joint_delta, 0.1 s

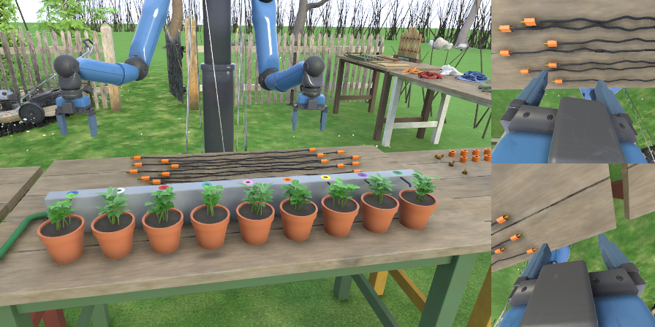R joints 23 27 78 0 -105 -23, 553 -416 129, 0 0 -100, 0 -100 0, 94. L joints 28 8 106 0 -114 -28, 426 399 130, 0 0 -100, 0 -100 0, 94. Torso joints 749. Base. Camera 1663 198 518, -91 -2 -40, -3 100 2

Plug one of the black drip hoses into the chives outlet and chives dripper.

R499501498499501501500 L500501497500501500500 B528509522
